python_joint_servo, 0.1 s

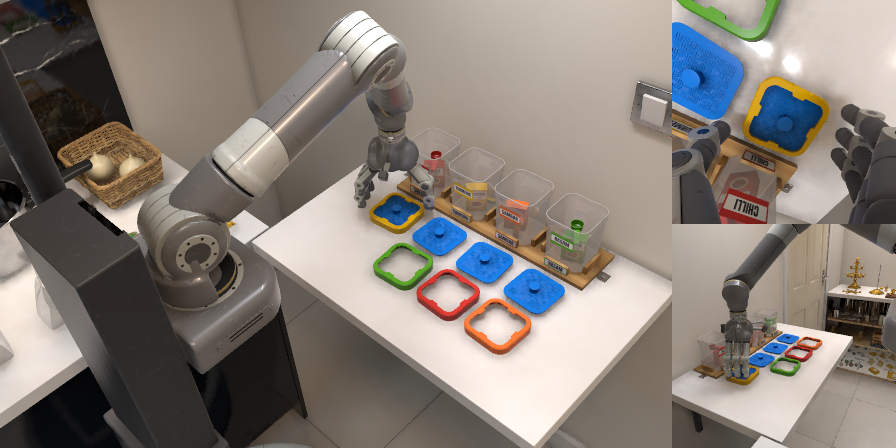R joints 16 59 35 94 -59 49 -87, 633 100 60, 0 1 -100, -43 90 1, 128, tips 0 -77 176, 30 75 179, 0 74 178, -30 74 178. Torso joints 907. Camera -301 -829 1193, 46 58 -67, 71 -70 -11
arm.servo_j([0.276, 1.024, 0.613, 1.643, -1.028, 0.860, -1.520])
arm.gripper.move(0.128)
arm.move_thumb(0.000, -0.077, 0.176)
arm.move_index(0.030, 0.075, 0.179)
arm.move_middle(0.000, 0.074, 0.178)
arm.move_ring(-0.030, 0.074, 0.178)
torso.move(0.907)

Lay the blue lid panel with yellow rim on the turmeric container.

arm.servo_j([0.254, 0.981, 0.589, 1.647, -0.971, 0.876, -1.269])
arm.gripper.move(0.111)
arm.move_thumb(0.000, -0.070, 0.176)
arm.move_index(0.030, 0.064, 0.179)
arm.move_middle(0.000, 0.062, 0.178)
arm.move_ring(-0.030, 0.062, 0.178)
